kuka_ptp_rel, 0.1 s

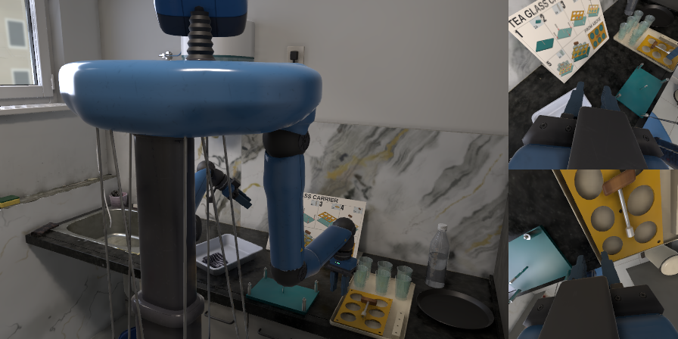R joints 12 0 101 0 -101 1, 427 -290 96, 0 0 -100, -22 -97 0, 30. L joints 10 9 112 41 -91 -58, 566 151 294, 48 -58 -65, -83 -54 -13, 35. Torso joints 817. Base. Camera -803 -589 810, 86 45 -23, 47 -88 2

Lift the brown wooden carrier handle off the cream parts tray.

R: PTP_REL {A1 2.41, A2 2.45, A3 -3.00, A4 0.37, A5 0.34, A6 -5.42}
L: PTP_REL {A1 -0.04, A2 0.03, A3 -0.05, A4 -0.03, A5 0.02, A6 0.01}
